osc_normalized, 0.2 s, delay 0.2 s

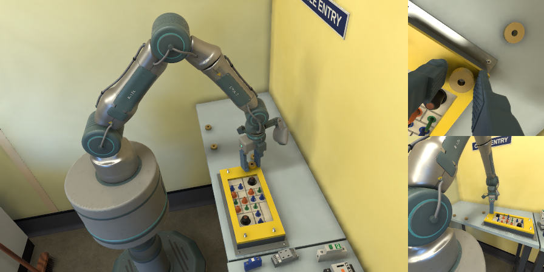R 507 -195 62, 0 0 -100, 100 -3 0, 38. Base. Camera 40 -889 973, 27 69 -67, 89 -45 -11

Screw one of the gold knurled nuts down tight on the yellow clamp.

[-0.031, 0.034, 0.000, -0.001, 0.001, 0.658, 0.16, 0.000, 0.000, 0.000]
